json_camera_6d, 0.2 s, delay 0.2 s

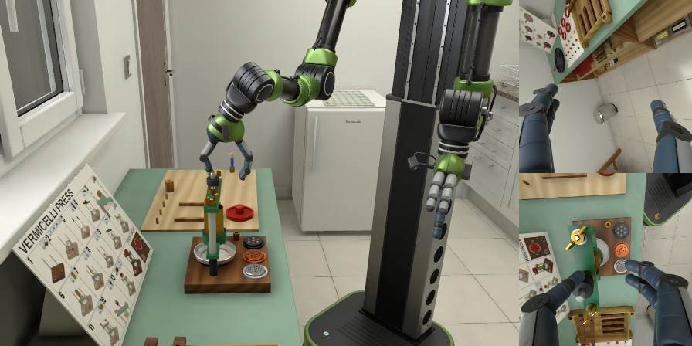R -79 1 1138, 2 93 38, 100 -4 5, 57, tips 0 -39 146, 12 35 147, -12 36 146. L 360 94 921, -34 88 -33, 33 44 84, 126, tips 0 75 145, 12 -74 147, -12 -74 147. Base. Camera 683, 1 -93 -37
{"right": {"position": [-0.079, 0.001, 1.138], "rotation": [-0.065, -0.374, 0.925, 0.998, -0.041, 0.054], "gripper": 0.057, "thumb": [0.000, -0.039, 0.146], "index": [0.012, 0.035, 0.147], "middle": [-0.012, 0.036, 0.146]}, "left": {"position": [0.360, 0.094, 0.921], "rotation": [-0.880, -0.181, 0.439, 0.327, 0.438, 0.837], "gripper": 0.126, "thumb": [0.000, 0.075, 0.145], "index": [0.012, -0.074, 0.147], "middle": [-0.012, -0.074, 0.147]}, "base": [0.000, 0.000, 0.000]}

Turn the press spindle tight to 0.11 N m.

{"right": {"position": [-0.060, 0.009, 1.122], "rotation": [-0.070, -0.374, 0.925, 0.997, -0.045, 0.057], "gripper": 0.050, "thumb": [0.000, -0.031, 0.145], "index": [0.012, 0.036, 0.147], "middle": [-0.012, 0.035, 0.146]}, "left": {"position": [0.360, 0.095, 0.920], "rotation": [-0.880, -0.182, 0.438, 0.327, 0.438, 0.838], "gripper": 0.126, "thumb": [0.000, 0.075, 0.145], "index": [0.012, -0.074, 0.147], "middle": [-0.012, -0.074, 0.147]}, "base": [0.000, 0.000, 0.000]}
